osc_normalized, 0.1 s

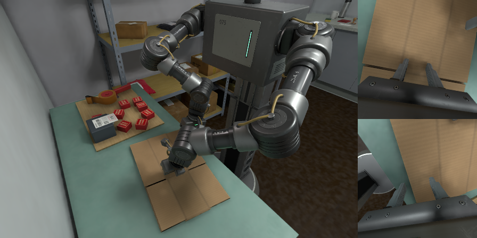R 359 -2 36, 23 -6 -97, 95 -21 24, 60. L 520 89 29, -9 -42 -90, -98 22 0, 45. Base. Camera 797 508 695, -47 -63 -62, -79 61 -2

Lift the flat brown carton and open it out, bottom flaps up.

[0.001, -0.003, -0.002, 0.000, 0.000, 0.000, -0.10, -0.002, -0.001, -0.017, 0.000, 0.000, 0.000, 0.17, 0.000, 0.000, 0.000]
